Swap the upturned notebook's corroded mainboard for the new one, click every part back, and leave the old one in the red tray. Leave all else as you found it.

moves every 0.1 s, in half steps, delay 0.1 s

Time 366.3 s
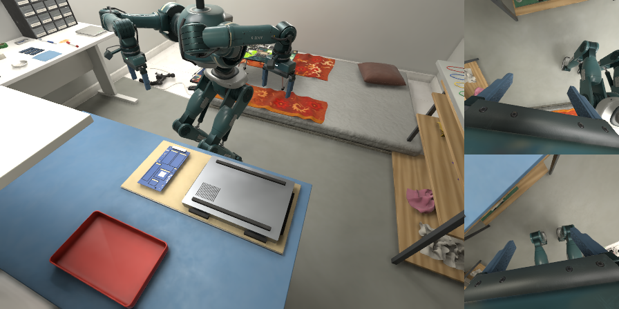C547 R402628476500600501431499572110e363583539 L544624456500600501431500572110e472567439

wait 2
B502503501
B503507502
B505511502
B506514503
B508517504
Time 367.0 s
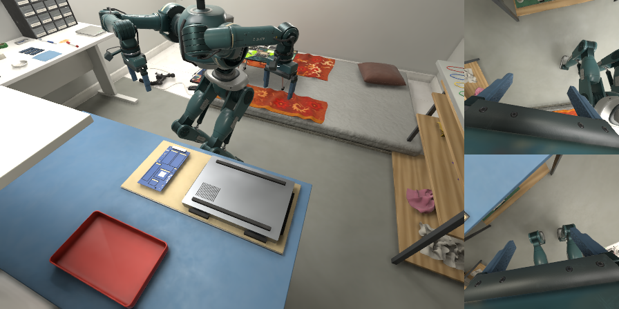C547 R404628472500600501430500572110e364583535 L546624453500600501430500572110e473567437

B509520505
B510523505
B511526506
B513528507
B514531507
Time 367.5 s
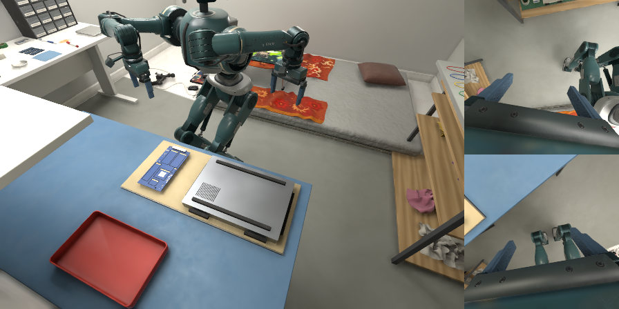C547 R410628458500600501429500570110e368583522 L553624442500600501429500570110e480567425

B514533507
B515535508
B516535508
B517537509
B517539509
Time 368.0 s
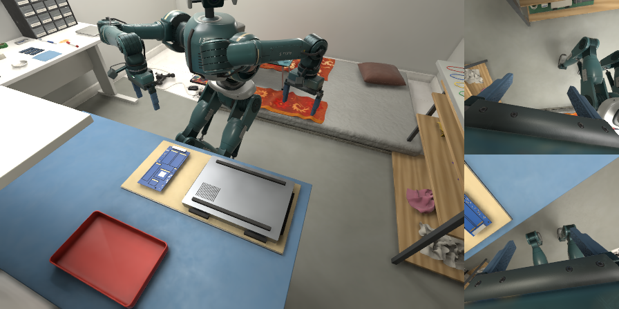C547 R420628438500600501427500568110e376583500 L563624426500600501427500568110e490567407

B517539509
B517539509
B517539509
B517539509
B517539509
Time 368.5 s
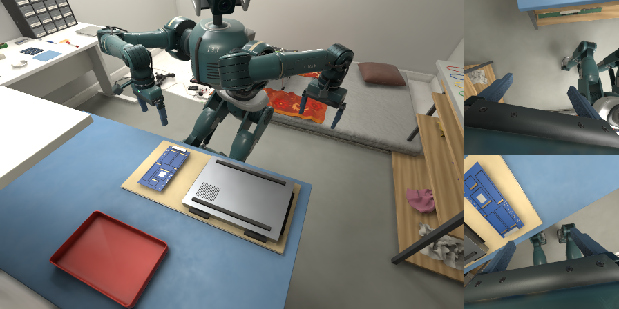C547 R432628414500600501425499566110e386583476 L575624407500600501425500566110e503567386

B517537509
B516536509
B515535508
B515534507
B514531507
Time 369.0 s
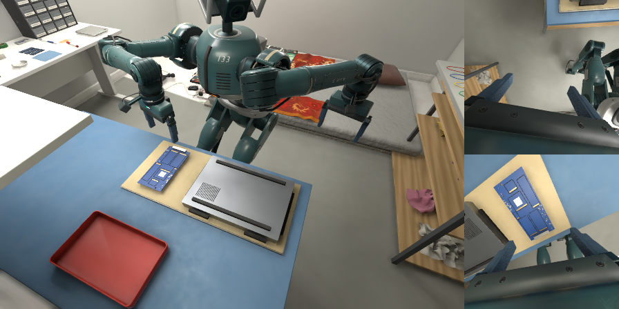C547 R444628393500600501423499563110e397583452 L588624390500600501422500563110e517567367

B513529507
B512526506
B511524506
B509521505
B508518504
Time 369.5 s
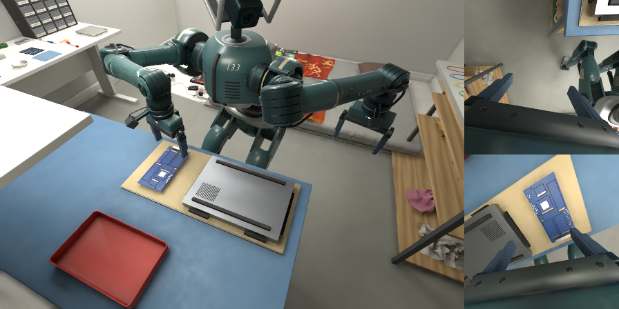C547 R453628377500600501421499561110e405583435 L597624378500600501421499561110e527567352

B507515503
B505512503
B504509502
B502505501
hold
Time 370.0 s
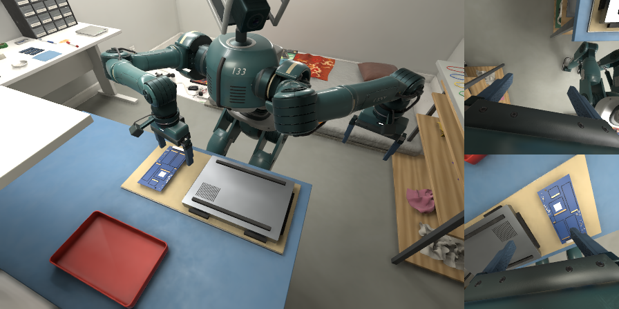C547 R458628370500600501420499561110e409583426 L601624373500600501420499560110e532567345

hold
hold
hold
hold
L509498500502500496500
L529494499503502488500
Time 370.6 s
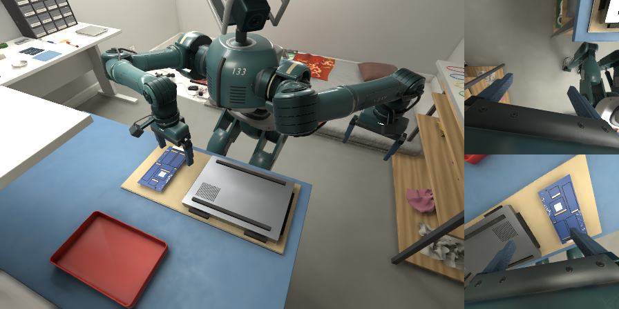C547 R458628370500600501420499560110e409583426 L602624373500600501420500560110e532567345

L554486499506502478500e512520488
L579476498508504469500e522534482
L604462497513506460500e528540478
L624446495516508448500e535550477
L637424493521510439500e542558478
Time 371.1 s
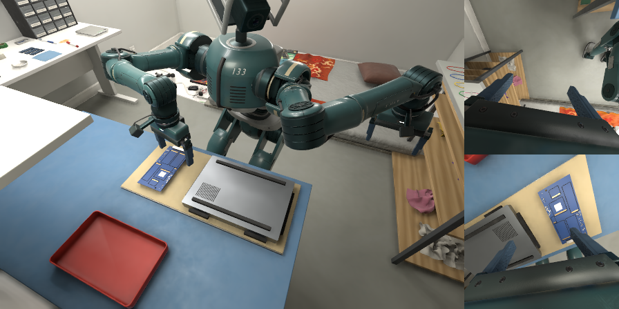C547 R458628370500600501420500561110e409583426 L622617372527596509425516564110e537574341

L648396487527512431500e552568479
L649368476532516424500e561572483
L646340464539518419500e572580488
L631316445543520414500e580580496
L606300422549524413500e588574507
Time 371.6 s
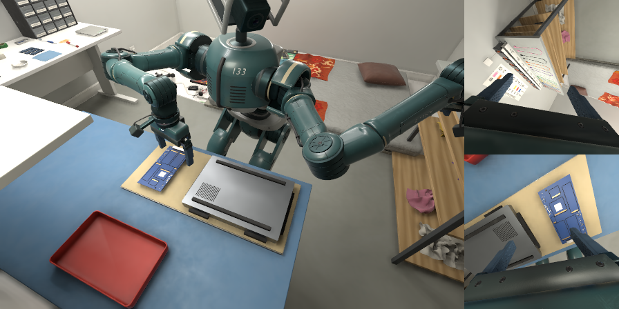C547 R458628370500600501420500561110e409582426 L661584366582553523454536581110e553591336

L579290396554528411500e592564516
L547298370559528411500e593558525
L518314347564530413500e599548534
L493344330566530419500e597534542
L476376320566530423500e597520551
